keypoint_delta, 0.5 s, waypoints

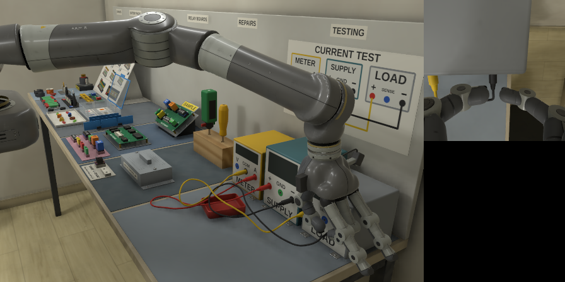R 232 442 658, 13 99 1, 47 -5 -88, 13, tips 0 -19 158, 30 125 157, 0 17 160, -30 125 157. Base. Camera 509, 0 35 94, 100 0 0

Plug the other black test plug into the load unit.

R443469461544482555564482521t500487501i500499500m500512500r500500500 B500500500
